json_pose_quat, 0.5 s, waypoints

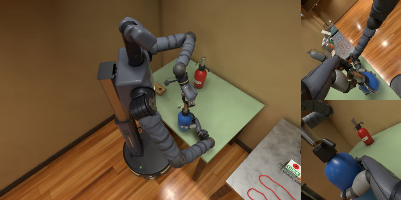R 316 -69 861, -87 47 -17, 46 88 8, 94, tips 15 -5 124, 21 108 123, 4 100 126, -12 98 122, -27 97 106. L 317 -68 1065, 0 0 -100, -50 86 0, 24, tips 15 -28 124, 24 -66 125, 6 -66 124, -10 -40 61, -21 -40 55. Base. Camera 140 -681 1933, -4 61 -79, 99 -5 -9
{"right": {"position": [0.316, -0.069, 0.861], "rotation": [0.616, -0.159, -0.749, -0.182], "gripper": 0.094, "thumb": [0.015, -0.005, 0.124], "index": [0.021, 0.108, 0.123], "middle": [0.004, 0.100, 0.126], "ring": [-0.012, 0.098, 0.122], "little": [-0.027, 0.097, 0.106]}, "left": {"position": [0.317, -0.068, 1.065], "rotation": [0.000, 0.260, -0.966, -0.001], "gripper": 0.024, "thumb": [0.015, -0.028, 0.124], "index": [0.024, -0.066, 0.125], "middle": [0.006, -0.066, 0.124], "ring": [-0.010, -0.040, 0.061], "little": [-0.021, -0.040, 0.055]}, "base": [0.000, 0.000, 0.000]}

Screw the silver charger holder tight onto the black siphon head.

{"right": {"position": [0.316, -0.070, 0.860], "rotation": [0.615, -0.158, -0.751, -0.182], "gripper": 0.079, "thumb": [0.015, 0.023, 0.125], "index": [0.021, 0.099, 0.126], "middle": [0.004, 0.087, 0.127], "ring": [-0.012, 0.091, 0.123], "little": [-0.028, 0.098, 0.106]}, "left": {"position": [0.317, -0.070, 1.065], "rotation": [0.001, -0.161, -0.987, 0.002], "gripper": 0.009, "thumb": [0.016, -0.043, 0.119], "index": [0.023, -0.059, 0.123], "middle": [0.006, -0.061, 0.123], "ring": [-0.010, -0.041, 0.057], "little": [-0.021, -0.040, 0.052]}}
